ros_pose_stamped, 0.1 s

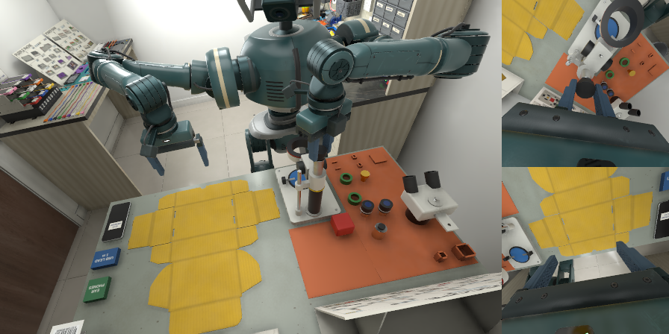R 320 -358 246, 0 0 -100, 0 -100 0, 110. L 395 -18 271, 0 0 -100, -42 91 0, 32. Base. Camera 775 -187 667, -69 0 -73, 15 98 -14
right_pose: {position: {x: 0.3198, y: -0.3582, z: 0.2458}, orientation: {x: -1.000, y: 0.000, z: 0.000, w: 0.000}}
right_gripper: {position: 0.1100}
left_pose: {position: {x: 0.3951, y: -0.0185, z: 0.2711}, orientation: {x: -0.216, y: 0.976, z: -0.002, w: 0.001}}
left_gripper: {position: 0.0320}
base: {forward: 0.0000, left: 0.0000, turn_left: 0.000}

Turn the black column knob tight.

right_pose: {position: {x: 0.3199, y: -0.3581, z: 0.2459}, orientation: {x: -1.000, y: 0.000, z: 0.000, w: 0.000}}
left_pose: {position: {x: 0.3951, y: -0.0183, z: 0.2691}, orientation: {x: 0.026, y: 1.000, z: -0.002, w: 0.001}}
left_gripper: {position: 0.0229}
